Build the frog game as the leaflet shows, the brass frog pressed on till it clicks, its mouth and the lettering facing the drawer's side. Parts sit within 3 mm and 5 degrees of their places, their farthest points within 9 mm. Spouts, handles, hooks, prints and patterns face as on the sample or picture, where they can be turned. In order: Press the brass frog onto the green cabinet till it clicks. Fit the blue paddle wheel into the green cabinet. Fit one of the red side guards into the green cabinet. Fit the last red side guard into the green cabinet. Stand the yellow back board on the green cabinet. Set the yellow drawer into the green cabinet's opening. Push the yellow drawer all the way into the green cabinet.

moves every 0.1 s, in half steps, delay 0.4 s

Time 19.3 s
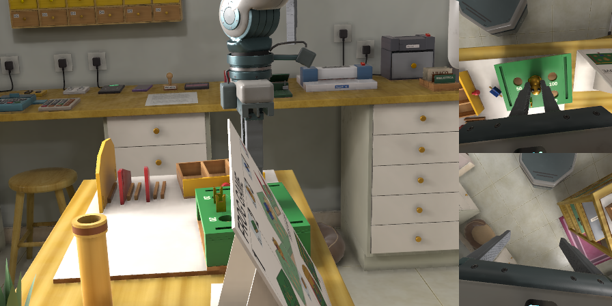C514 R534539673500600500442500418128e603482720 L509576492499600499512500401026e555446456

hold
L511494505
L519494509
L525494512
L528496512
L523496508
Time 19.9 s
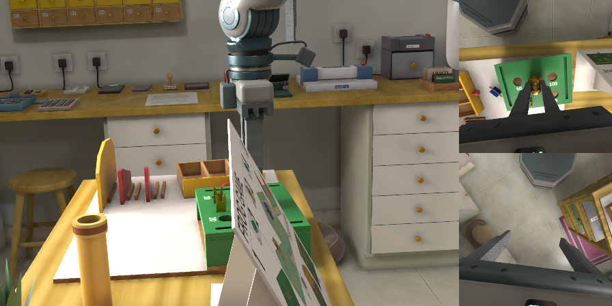C514 R533539673500600500442500418128e603482721 L509576492499600499512500401026e555446456

hold
hold
hold
L506496501500500500513
hold
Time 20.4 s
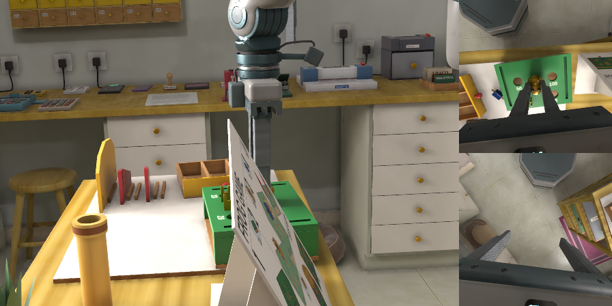C514 R533539673500600500442500418128e603482721 L513576494498600499512500401026e556444456

hold
hold
L502498499
L502488499
L500474500
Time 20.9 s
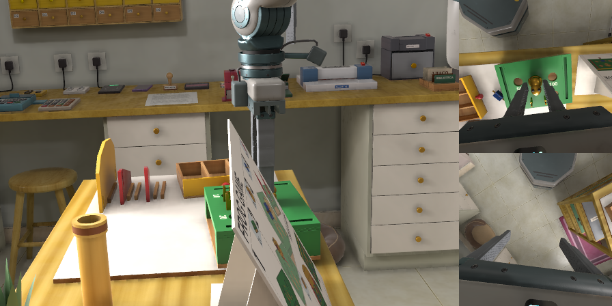C514 R533539673500600500442500418128e603482720 L514575494498600499512500401039e556444456

L493454507500496500500
L480442517500490500500
L453452533500476500500
L427474549500464500500
L417498570502454499500
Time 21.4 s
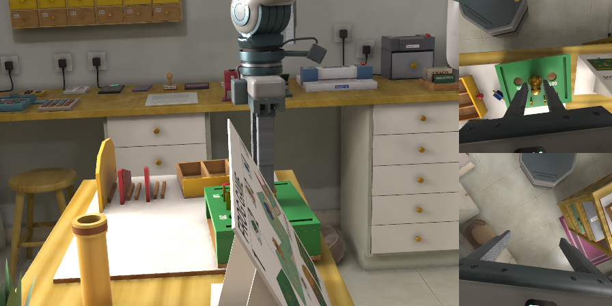C514 R533539673500600500442500418128e603482720 L513573494499600499512499401039e558442457

L423510586502448499494
L451514601502446499500
L477518609501448502500e422574518
L499536606501454502500
L508558595501460502500
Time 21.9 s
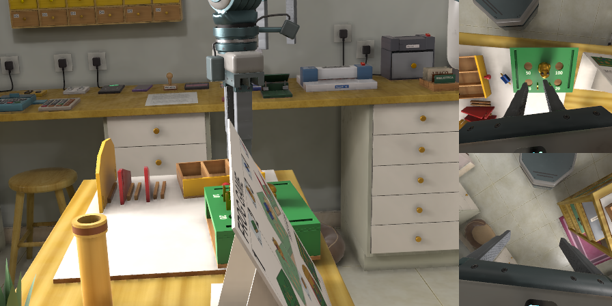C514 R534539673500600500442500418128e603482720 L503566501499600499530499404039e552445458

L511580568503472500500
L507590541503482500500e465638493
L505576521e483614490
L503554508501496502500e496588488
L504526502e501550492
